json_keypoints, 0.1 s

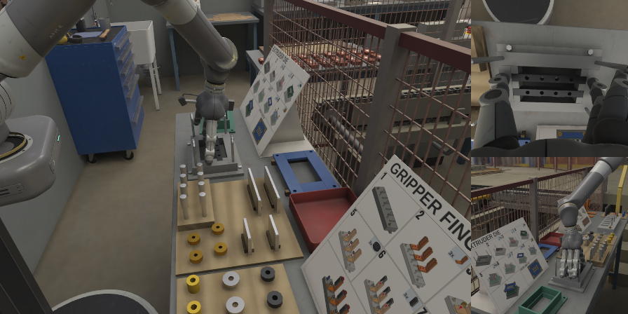R 563 144 923, -19 6 -98, 22 97 1, 152, tips 0 -91 177, 30 123 159, 0 88 179, -30 119 162. Base. Camera 340 -745 1427, 29 80 -53, 93 -36 -4
{"arm": {"points": [586.4, 137.0, 1040.8, 544.1, 60.0, 922.1, 582.3, 227.9, 924.5], "thumb": [0.0, -91.3, 176.7], "index": [30.3, 122.6, 158.9], "middle": [0.0, 88.3, 179.0], "ring": [-30.3, 118.6, 162.3]}, "base": [0.0, 0.0, 0.000]}

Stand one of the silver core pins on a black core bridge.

{"arm": {"points": [586.6, 136.5, 1060.5, 546.0, 67.3, 941.8, 580.9, 220.0, 944.2], "thumb": [0.0, -80.5, 175.6], "index": [30.3, 125.0, 156.6], "middle": [0.0, 78.0, 178.0], "ring": [-30.3, 124.6, 156.6]}, "base": [0.1, 0.0, 0.000]}
